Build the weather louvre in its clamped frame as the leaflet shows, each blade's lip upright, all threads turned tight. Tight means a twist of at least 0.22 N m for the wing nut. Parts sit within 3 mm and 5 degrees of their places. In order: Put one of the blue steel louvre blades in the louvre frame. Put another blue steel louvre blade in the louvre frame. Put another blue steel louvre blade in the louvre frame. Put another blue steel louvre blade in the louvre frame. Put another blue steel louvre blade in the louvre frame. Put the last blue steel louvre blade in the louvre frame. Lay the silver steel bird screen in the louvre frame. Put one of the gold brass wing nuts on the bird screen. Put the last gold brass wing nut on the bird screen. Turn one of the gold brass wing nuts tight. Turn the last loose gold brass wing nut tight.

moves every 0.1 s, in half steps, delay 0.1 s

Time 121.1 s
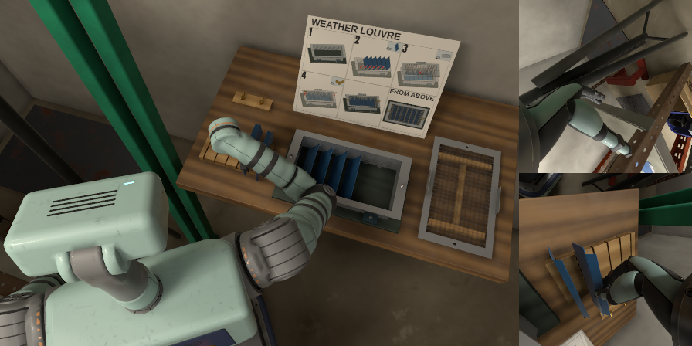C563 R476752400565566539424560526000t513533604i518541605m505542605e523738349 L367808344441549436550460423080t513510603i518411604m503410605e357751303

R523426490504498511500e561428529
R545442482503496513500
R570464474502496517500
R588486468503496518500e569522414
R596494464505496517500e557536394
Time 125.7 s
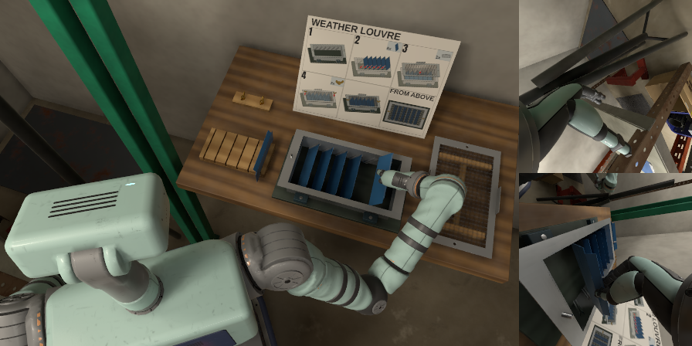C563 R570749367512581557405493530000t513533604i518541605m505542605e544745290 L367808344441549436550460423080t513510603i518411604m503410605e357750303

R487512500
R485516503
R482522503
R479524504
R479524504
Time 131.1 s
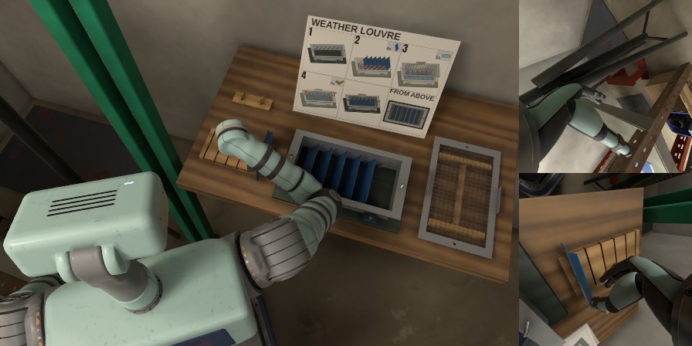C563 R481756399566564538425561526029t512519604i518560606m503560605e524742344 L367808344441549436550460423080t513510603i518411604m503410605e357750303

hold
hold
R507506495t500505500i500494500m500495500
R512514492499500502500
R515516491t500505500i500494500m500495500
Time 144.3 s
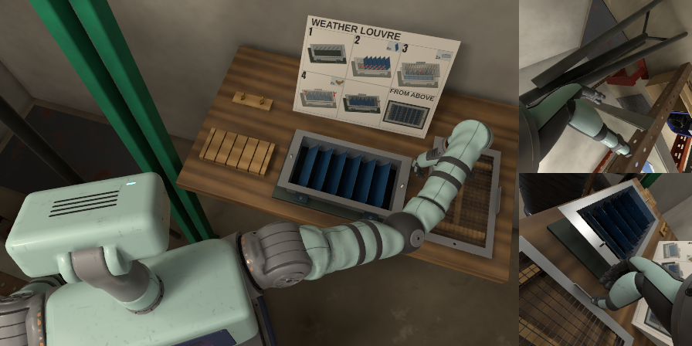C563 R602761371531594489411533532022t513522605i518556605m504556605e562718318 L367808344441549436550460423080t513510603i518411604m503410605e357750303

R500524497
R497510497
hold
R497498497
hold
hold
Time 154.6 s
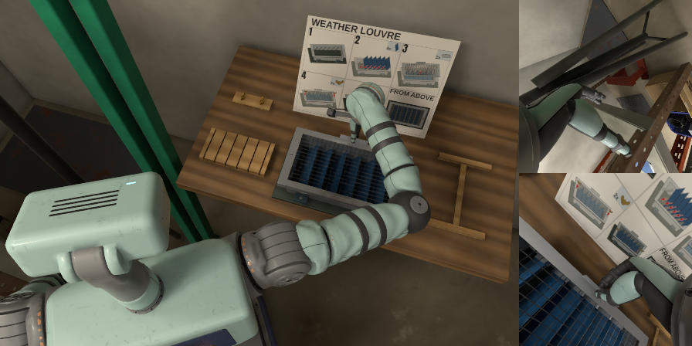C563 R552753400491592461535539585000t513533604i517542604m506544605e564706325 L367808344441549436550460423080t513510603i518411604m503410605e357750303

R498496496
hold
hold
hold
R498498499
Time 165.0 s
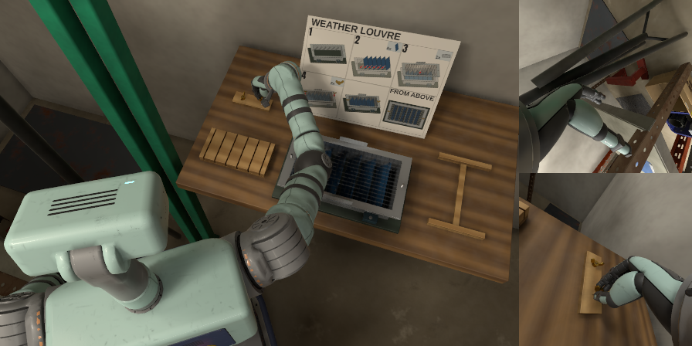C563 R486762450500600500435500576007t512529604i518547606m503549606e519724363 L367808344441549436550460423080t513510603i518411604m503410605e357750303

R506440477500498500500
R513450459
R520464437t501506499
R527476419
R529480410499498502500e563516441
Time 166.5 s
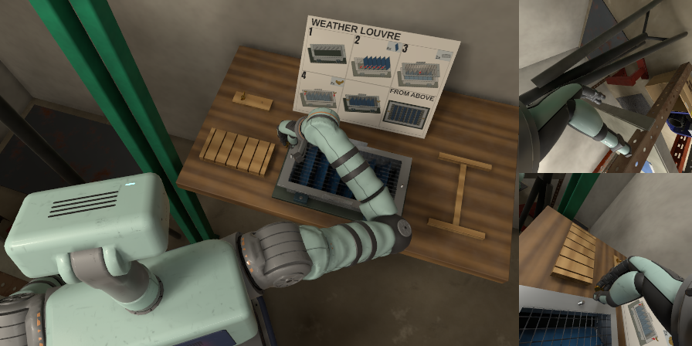C563 R506747392500600501432500574007t513529605i518547606m503549606e559724317 L367808344441549436550460423080t513510603i518411604m503410605e357750303

R505508481
R502506491
R501506496
R500504497
hold
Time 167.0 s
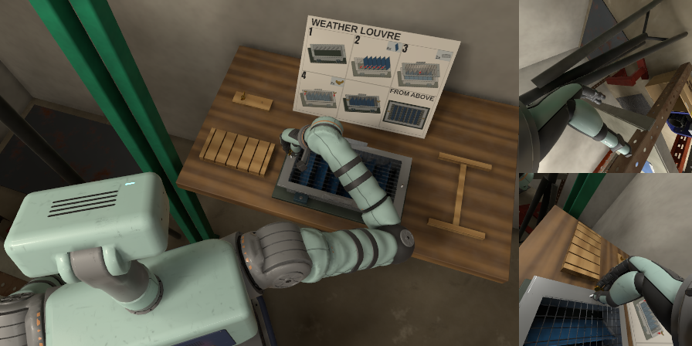C563 R507750390500600500432500574007t513529605i518547606m503549606e559725313 L367808344441549436550460423080t513510603i518411604m503410605e357750303

hold
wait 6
R500504497
R501510498
R500508500
R498502499t502507498i500497499
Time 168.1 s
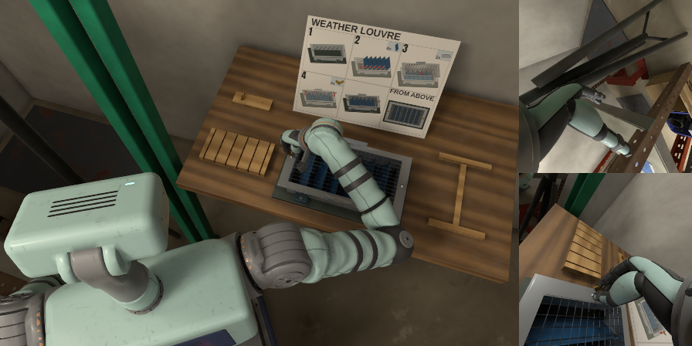C563 R507752390500600500432500574007t513529605i518547606m503549606e559726313 L367808344441549436550460423080t513510603i518411604m503410605e357750303

R498500499
R500502497
R500502497
hold
R498498499
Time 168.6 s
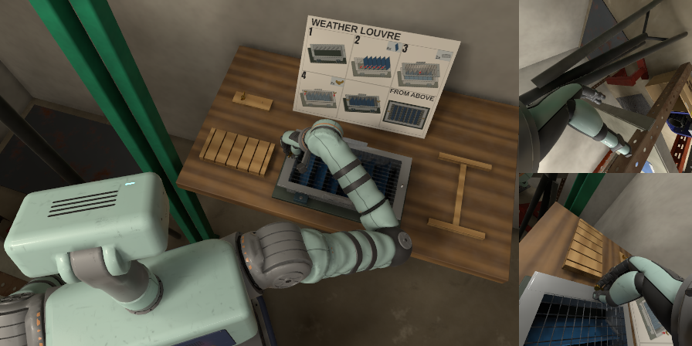C563 R507753390500600500432500574006t514529605i518547606m503548606e558727313 L367808344441549436550460423080t513510603i518411604m503410605e357750303

hold
R498498496
R498498496
Rt499506498
hold
hold
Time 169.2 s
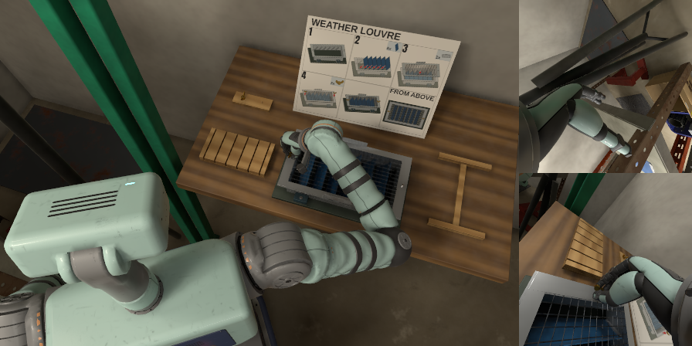C563 R507754390500600500432500574006t513529605i518547606m503548606e558727312 L367808344441549436550460423080t513510603i518411604m503410605e357750303

R498500499
R498504499
R500504497
R500502497
R497502497
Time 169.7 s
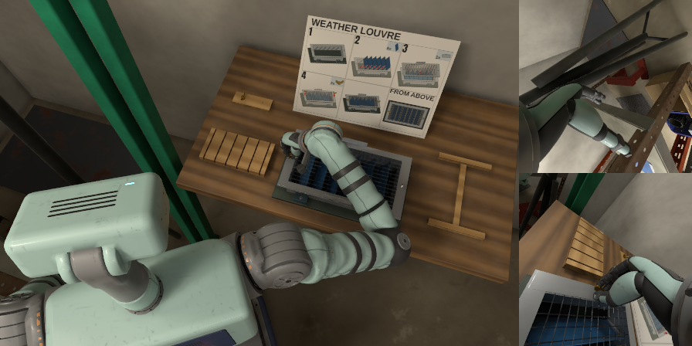C563 R507755390500600500432500574006t513529605i518547606m503548606e558728312 L367808344441549436550460423080t513510603i518411604m503410605e357750303

hold
R500500497
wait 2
Rt501505499m500498499
Rt500502500i500499500m500499500
Rt500499500i500501500m500501500
Rt500499500i500501500
Rt500498500i500502500m500502500
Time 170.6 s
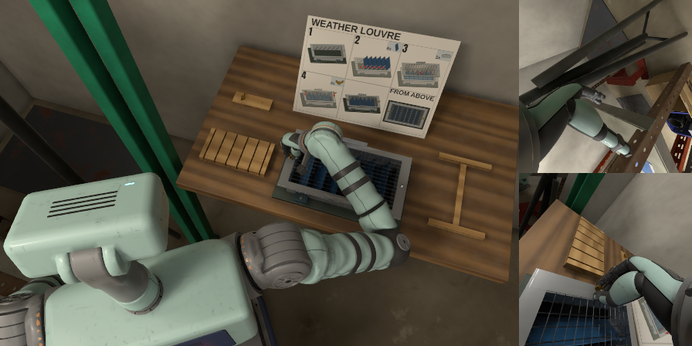C563 R507755390500600500432500574009t513528605i518548606m503550606e558728312 L367808344441549436550460423080t513510603i518411604m503410605e357750303

Rt500497500i500503500m500503500
Rt500494500i500508500m500507500
Rt500493500i500510500m500509500
Rm500506500
hold
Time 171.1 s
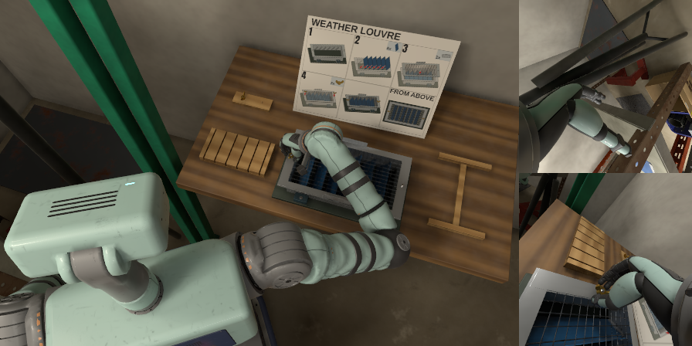C563 R507756390500600500432500574026t513520605i518558606m503558606e558728312 L367808344441549436550460423080t513510603i518411604m503410605e357750303

hold
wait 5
R497494497
R497488497
R498482499
R496472505e503492515
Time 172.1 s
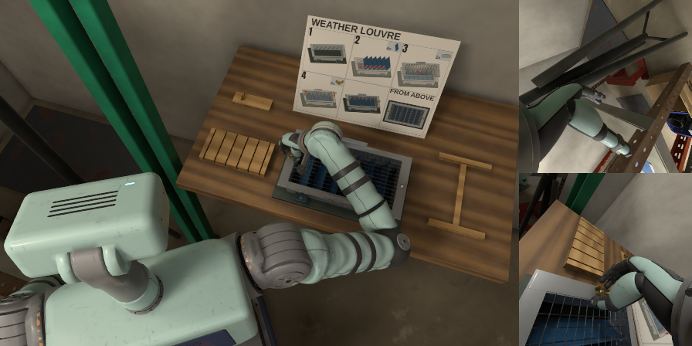C563 R507754390500600500432500574027t513520605i518559606m503559606e558727313 L367808344441549436550460423080t513510603i518411604m503410605e357750303

R490466512
R478474534
R466488558
R457498573e463510578
R452502582502502501500e449516582
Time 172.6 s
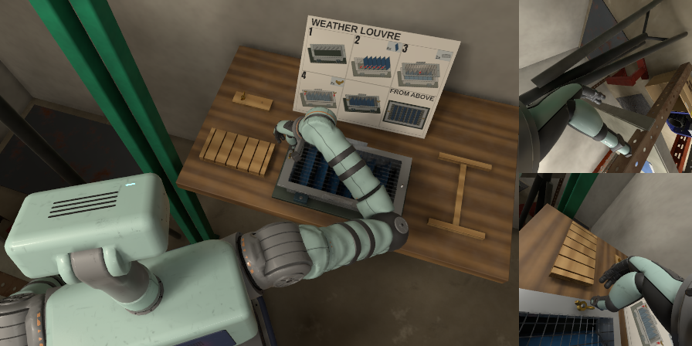C563 R501749400500600499432500574027t513520605i518559606m503559606e554726328 L367808344441549436550460423080t513510603i518411604m503410605e357750303

R451504583e443514580
R449504582503502500500e438510576
R449504582e433506574
R449504585503502500500e427502572
R449506585e422498568
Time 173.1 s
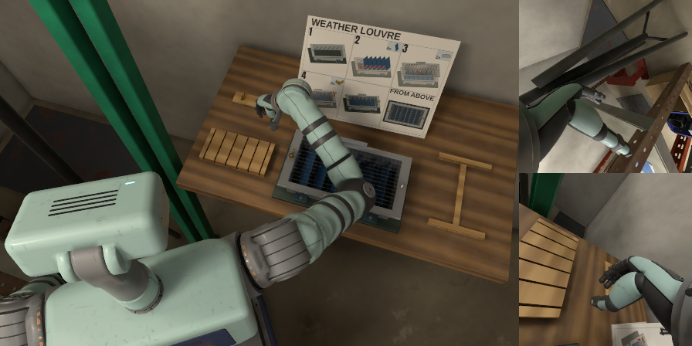C563 R487752427500600499434500575027t513520605i518559606m503559606e537727349 L367808344441549436550460423080t513510603i518411604m503410605e357750303

R449506582501502498500
R450506581
R453510578503502500500
R460520565
R467530550
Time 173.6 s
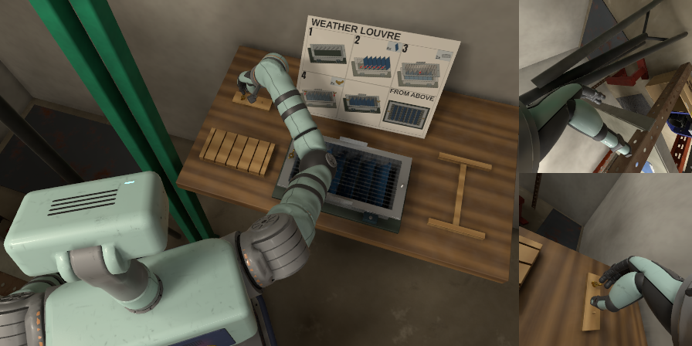C563 R475755448500600499435501576027t513520605i518559606m503559606e515722365 L367808344441549436550460423080t513510603i518411604m503410605e357750303

R477536535
R485534521
R492524509
R497512500
R497504497
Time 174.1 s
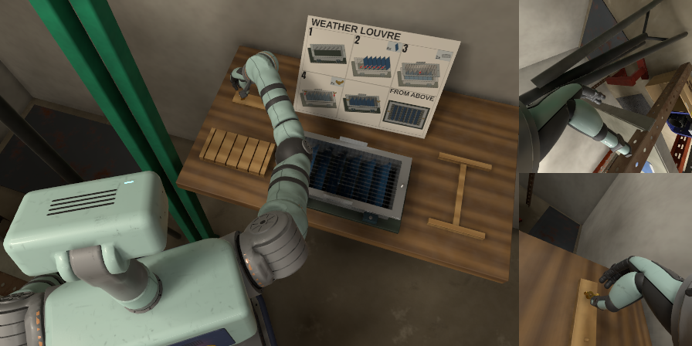C563 R471764455500600500435500576027t513520605i518559606m503559606e506720369 L367808344441549436550460423080t513510603i518411604m503410605e357750303

hold
R500496497
hold
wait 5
R500510497
R500522497
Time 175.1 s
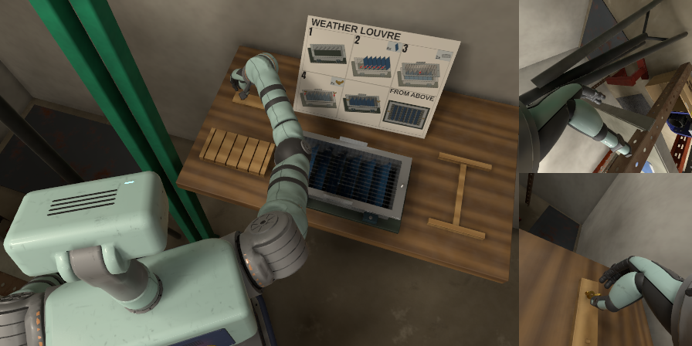C563 R471765455500600500435500576027t513520605i518559606m503559606e506720369 L367808344441549436550460423080t513510603i518411604m503410605e357750303

R498522499
R498520499
R498514496
R498508496
R500504497
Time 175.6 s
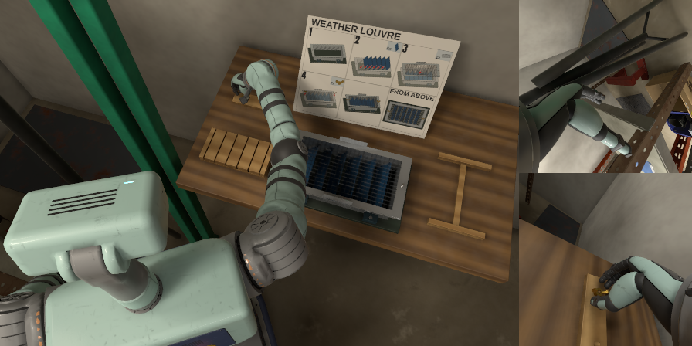C563 R471771456500600500435500576027t513520605i518559606m503559606e504721369 L367808344441549436550460423080t513510603i518411604m503410605e357750303

R500500497
hold
Ri499500500
hold
Ri499500499m500501499
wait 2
R500500497
Ri501500501m500500501
Rt500501500
hold
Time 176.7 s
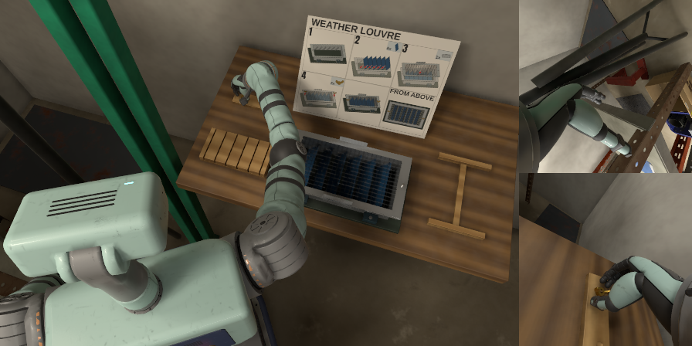C563 R471772456500600500435500576027t513520605i518559606m503559606e503721369 L367808344441549436550460423080t513510603i518411604m503410605e357750303

hold
Rt500504500i500497500m500497500
R501498496t500506500i500494500m500494500
Rt500506500
Rt500506500i500493500m500494500
Rt500506500i500493500m500494500
Rt500506500i500493500m500494500
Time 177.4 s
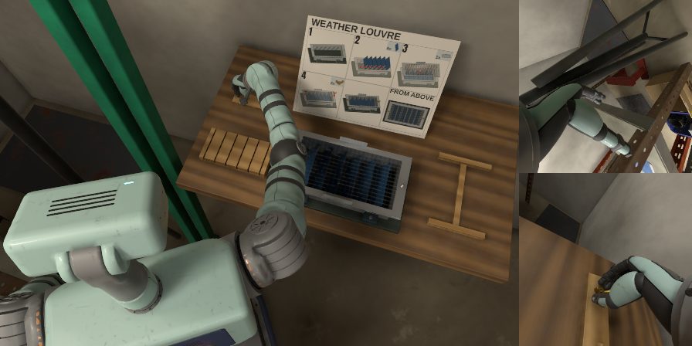C563 R471772456500600500435500576014t513526605i518553606m503552606e504721369 L367808344441549436550460423080t513510603i518411604m503410605e357750303

Rt500506499i500492499m500494499
Rt500501499i500492499m500499499
Rt500505498i500497498m500498498
Rt500508497i499497498m500497498
hold
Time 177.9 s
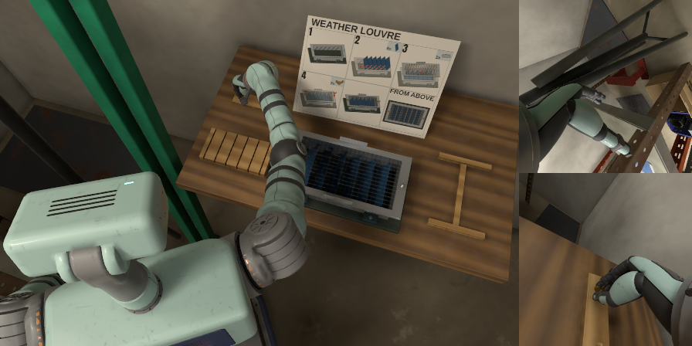C563 R471772456500600500435500576007t513528605i518546606m503549605e504721369 L367808344441549436550460423080t513510603i518411604m503410605e357750303

Rt500507498
hold
hold
hold
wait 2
R500492497
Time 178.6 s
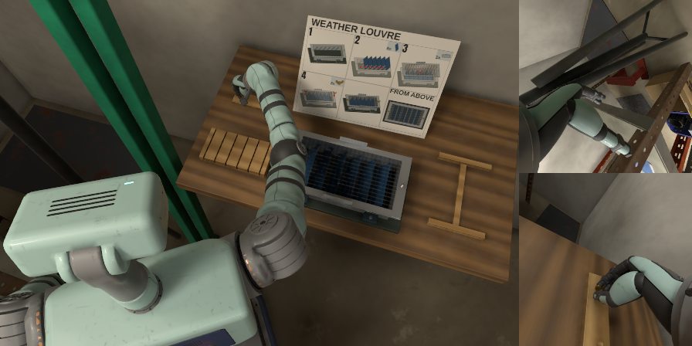C563 R471772456500600500435500576006t513529604i518547605m503549605e504721369 L367808344441549436550460423080t513510603i518411604m503410605e357750303

R500486497
R500472497t500505499m501498500
R501456496
R501442493i500497499
R503434490m500497499
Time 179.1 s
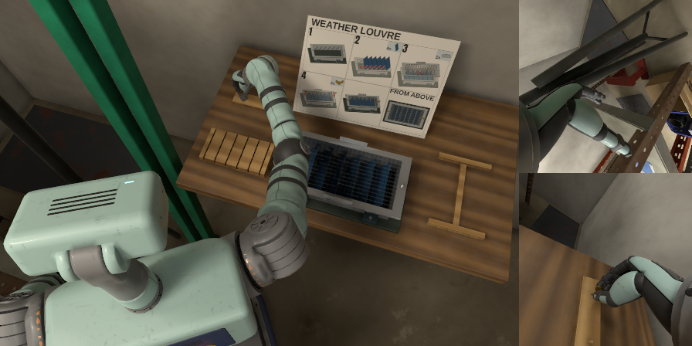C563 R471763455500600500435500576007t513529605i518547605m503550606e507720369 L367808344441549436550460423080t513510603i518411604m503410605e357750303

R515442471500502500500
R527456450500504500500
R541470430499504502500t500506498
R552480416499504502500t500507498
R553484412499506502500m501496498
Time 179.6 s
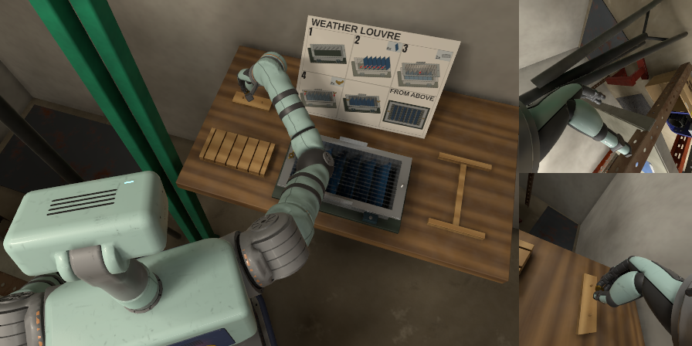C563 R480753441500600501437499578006t513529604i518547605m503549606e525725359 L367808344441549436550460423080t513510603i518411604m503410605e357750303

R552484411499506502500
R552484411497506500500
R553486412497506500500e570502433
R553486412497504500500e565498429
R553484412497504500500e563490425
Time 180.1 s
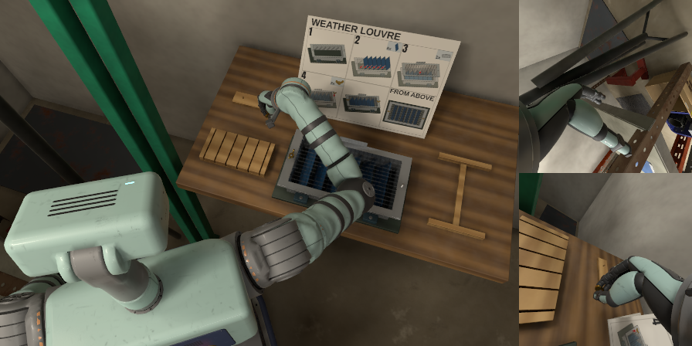C563 R495749417500600501442499581006t513529605i518547605m504549606e546727339 L367808344441549436550460423080t513510603i518411604m503410605e357750303

R553484412498506499500e561484421
R555486413500506500500e555484416
R560488420499506502500e546484414
R568488429497506500500e536486414
R579492443497506500500
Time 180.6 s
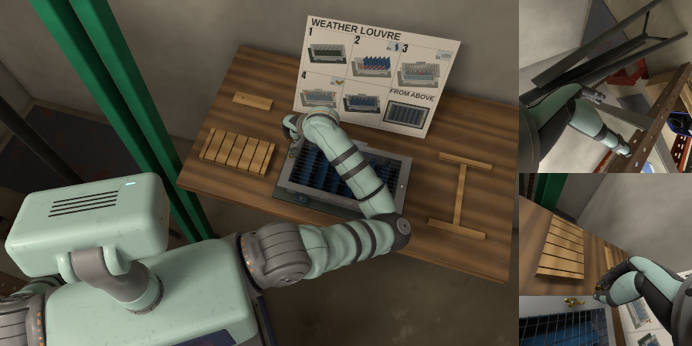C563 R511745395500600501447499585006t513529605i518547605m504549606e560723315 L367808344441549436550460423080t513510603i518411604m503410605e357750303

R589498454498508499500
R592498459498510499500
R594498460498510499500e506500433
R597498460498508499500e499504438
R595498459500508500500
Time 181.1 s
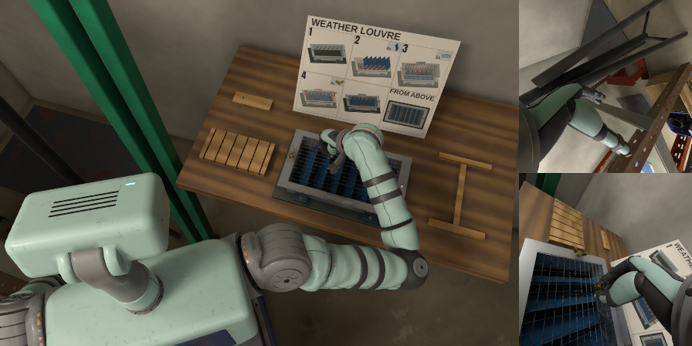C563 R539745382499600500454500589006t513529605i518547605m504549606e563723295 L367808344441549436550460423080t513510603i518411604m503410605e357750303

R595498459500510500500
R597500460498510499500
R595498461500508497500
R595498461501508498500e495500471
R592500459500508500500e496500476
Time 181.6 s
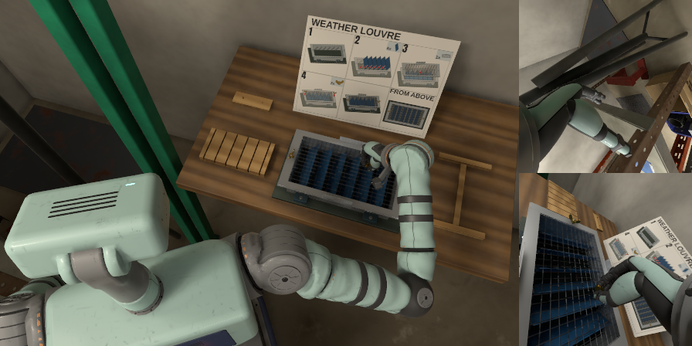C563 R563745373499600501460499592006t513529605i518547605m504549606e562721283 L367808344441549436550460423080t513510603i518411604m503410605e357750303

R587502459498508499500e499494482
R570506464498506499500e497500487
R552512470500504497500e495506491
R532512480
R516510487500502500500
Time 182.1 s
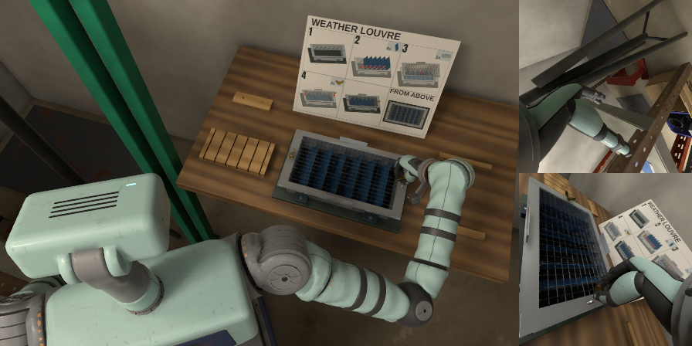C563 R580748364500600500464500593006t513529605i518547605m504549606e561722280 L367808344441549436550460423080t513510603i518411604m503410605e357750303

R506506492
R501504496
R498502499
R498500499
hold
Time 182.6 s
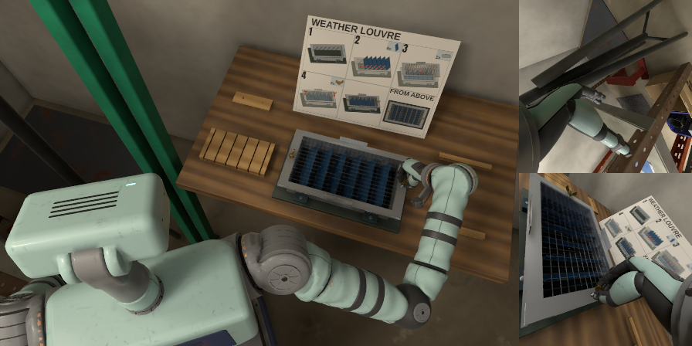C563 R581750363500600500465500594006t513529605i518547605m504549606e560723280 L367808344441549436550460423080t513510603i518411604m503410605e357750303

hold
hold
hold
hold
R497498500
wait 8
R500502497
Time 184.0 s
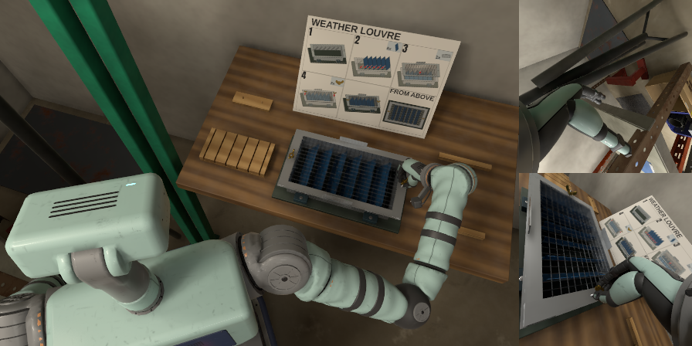C563 R581750364500600500465500594006t513529605i518547605m504549606e560723280 L367808344441549436550460423080t513510603i518411604m503410605e357750303

R500506497
R500506497
R500504497
R500502497
R498502499
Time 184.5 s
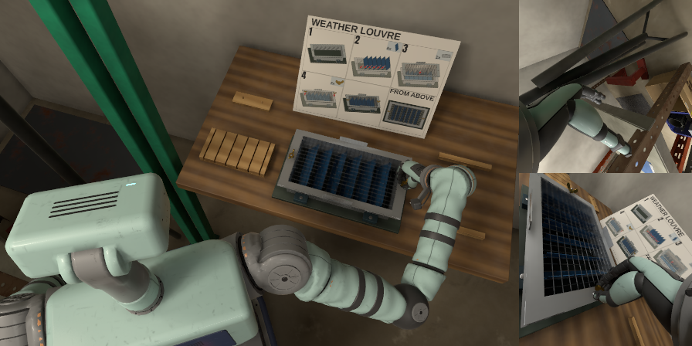C563 R581753363500600500465500594006t513529605i518547605m504549605e560724280 L367808344441549436550460423080t513510603i518411604m503410605e357750303

hold
R500500497
hold
R497498497
hold
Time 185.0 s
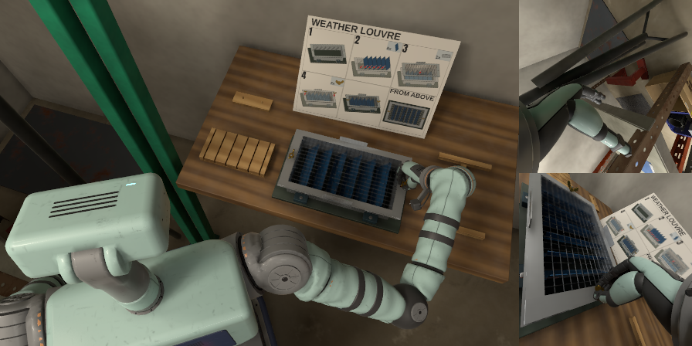C563 R581754363500600500465500594006t513529605i518547605m504549605e559724280 L367808344441549436550460423080t513510603i518411604m503410605e357750303

hold
R500500497
R500504497
R498504499
R498502499
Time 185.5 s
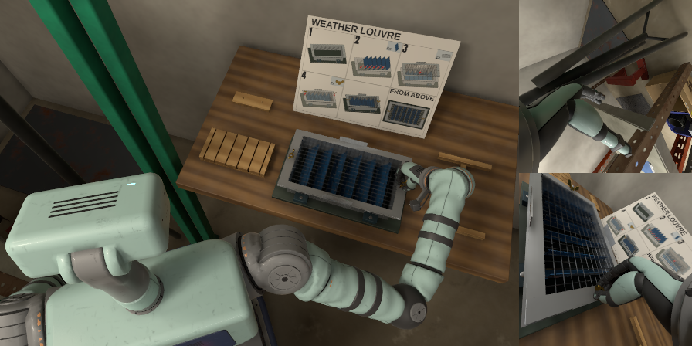C563 R582755364500600500465500594006t513529604i518547605m504549606e559725280 L367808344441549436550460423080t513510603i518411604m503410605e357750303

R498502496
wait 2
R498500499t501505499i500498500m500497499
Rt500502500i500499500m500499500
Rt500499500i500501500m500501500
Ri500501500m500502500
Rt500498500i500502500m500502500
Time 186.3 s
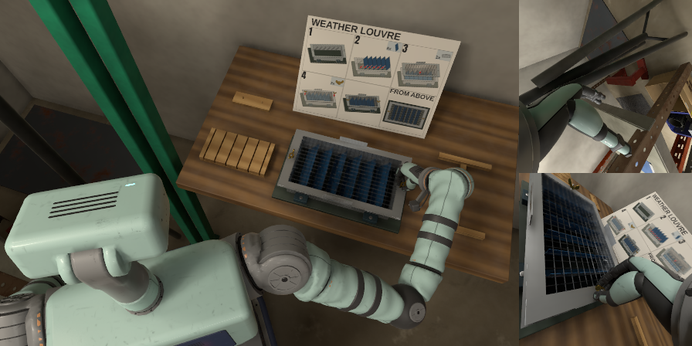C563 R581755364500600500465500594008t513528605i518548606m504550606e559726280 L367808344441549436550460423080t513510603i518411604m503410605e357750303

Rt500498500i500503500m500503500
Rt500494500i500507500m500505500
Rt500493500i500509500m500507500
hold
hold
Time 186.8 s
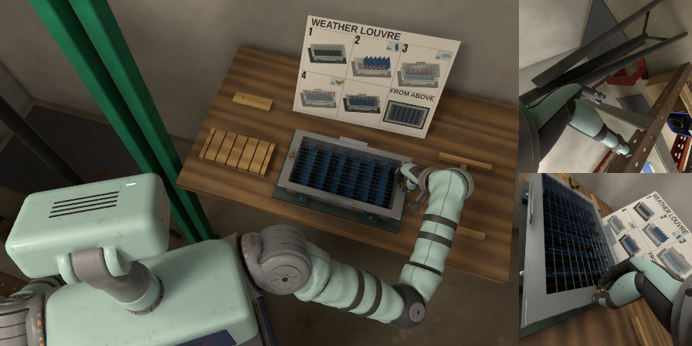C563 R581756364500600500465500594022t513522605i518556606m503557606e559726280 L367808344441549436550460423080t513510603i518411604m503410605e357750303

hold
hold
Rt500499500
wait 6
R500488497
R498480496
R498472496503498500500
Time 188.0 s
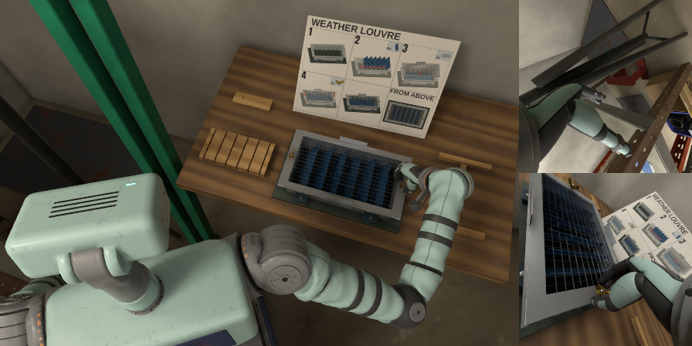C563 R582754363500600500465500594026t513520605i518559606m503559606e559724280 L367808344441549436550460423080t513510603i518411604m503410605e357750303

R501470496507496503500
R505476491517494508500
R507484485525492510500
R508488483527492511500
R508488483527492511500
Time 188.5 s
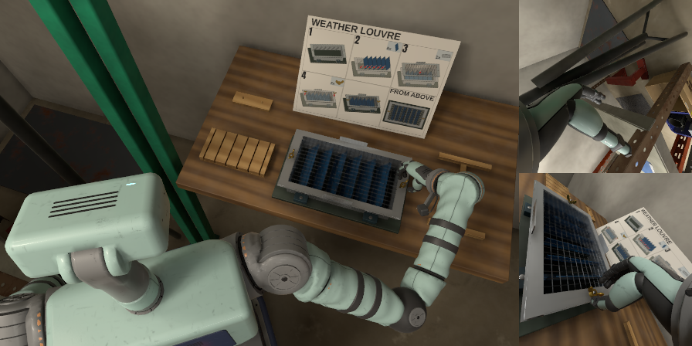C563 R583749362493599515461484590026t513520605i518559606m503559606e557727277 L367808344441549436550460423080t513510603i518411604m503410605e357750303

R506490487524492509500
R505492491517494508500
R501496496509498505500
hold
R498496499
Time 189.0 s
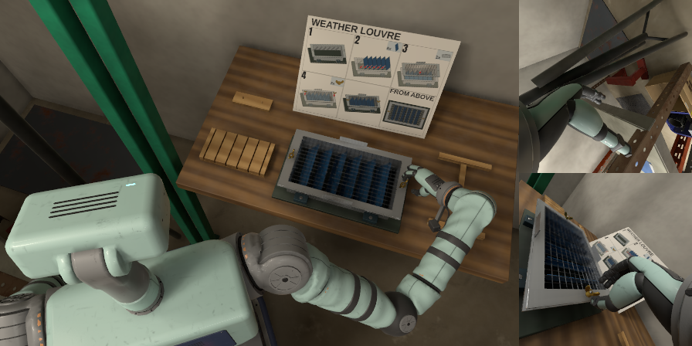C563 R584747360485594530458467584026t513520605i518559606m503559606e555730277 L367808344441549436550460423080t513510603i518411604m503410605e357750303

hold
Ri500501500
Rt513506500i500510500m500504501
Rt534521493i502532496m500523503
Rt542538480i503548486m500541499
Rt531549467i503546479m500554487
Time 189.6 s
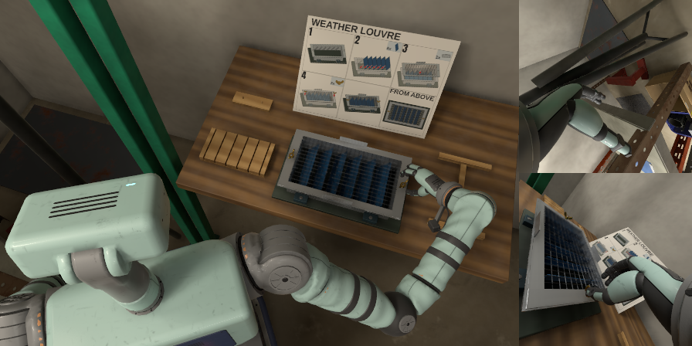C563 R584747360486594530458467585035t544537600i520588603m503580609e555730277 L367808344441549436550460423080t513510603i518411604m503410605e357750303

Rt502551462i502528483m500543482
Rm500525485
Rt491516488i501506495
Rt496502499i498495505m500500499
Rt498488508i493470519m500465514
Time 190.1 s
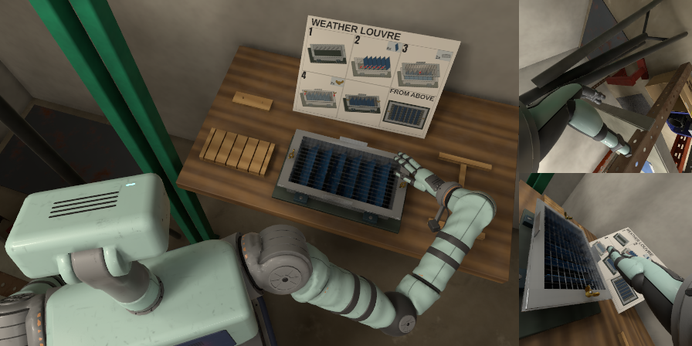C563 R584747360486594530458467585020t549585564i521614589m503621593e555730277 L367808344441549436550460423080t513510603i518411604m503410605e357750303

Rt490475511i492441522m500427501
Rt480465507i496434512m502422471
Rt474463497i499451501m502450462
Rt480473496i501474496m502483472
Rt488486496i500491498
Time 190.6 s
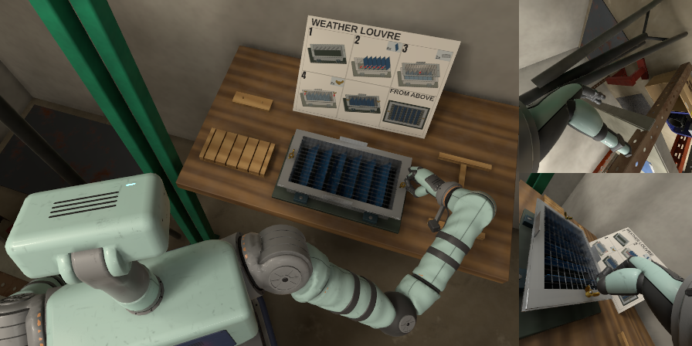C563 R584747360486594530458467585000t524544571i514543605m505538569e555730277 L367808344441549436550460423080t513510603i518411604m503410605e357750303

Rt495496496m500499494
R498500499t498498498
R498510499m500500497
R498522499t499498499
R498526499e488518511
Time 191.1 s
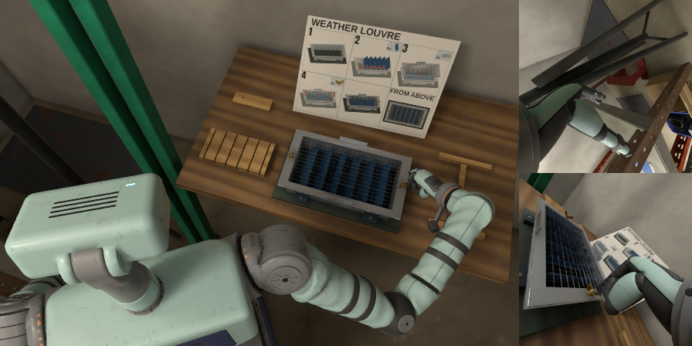C563 R584751360485594530458467585000t519538568i514541605m505537563e554731278 L367808344441549436550460423080t513510603i518411604m503410605e357750303

R498524499t499499500
R497518497
R494510495
R483502496
R472498500
